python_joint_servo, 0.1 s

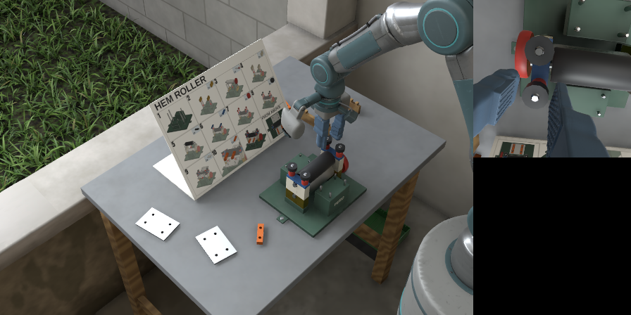R joints 0 28 111 0 40 5, 535 2 152, 1 -1 -100, 7 100 -1, 35. Torso joints 193. Base. Camera -177 817 1189, 56 -42 -72, -62 -78 -3
arm.servo_j([-0.006, 0.486, 1.940, -0.009, 0.707, 0.086])
arm.gripper.move(0.035)
torso.move(0.193)
base.move(0.000, 0.000, 0.000)

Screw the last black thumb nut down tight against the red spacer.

arm.servo_j([-0.002, 0.461, 1.962, -0.003, 0.709, -0.461])
